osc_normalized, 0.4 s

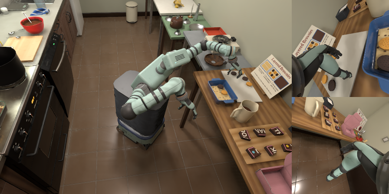R 499 -255 1041, 0 0 -100, 100 0 0, 81, tips 13 -10 103, 18 89 104, 3 90 105. L 608 357 963, 0 0 -100, -99 -12 0, 59, tips 13 -3 105, 18 -75 106, 4 -75 105. Base. Camera 636 -908 1858, -36 55 -75, 81 59 4

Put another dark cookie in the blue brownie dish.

[0.000, 0.002, 0.001, 0.000, 0.000, 0.000, -1.00, 0.000, 0.000, 0.000, 0.000, 0.000, 0.000, 0.000, 0.000, 0.000, -0.023, 0.548, -0.014, -0.002, 0.000, 0.005, -0.48, 0.000, 0.000, 0.000, 0.000, 0.000, 0.000, 0.000, 0.000, 0.000, 0.000, 0.000, 0.000]
